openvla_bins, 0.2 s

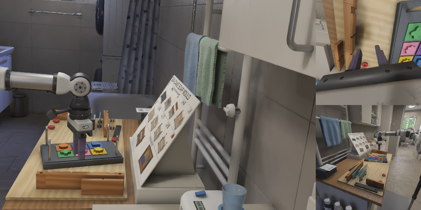R -252 154 1132, -7 96 26, -50 -26 83, 36. Camera 552, 7 -97 -25

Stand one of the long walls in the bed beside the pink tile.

132 138 102 126 173 140 84
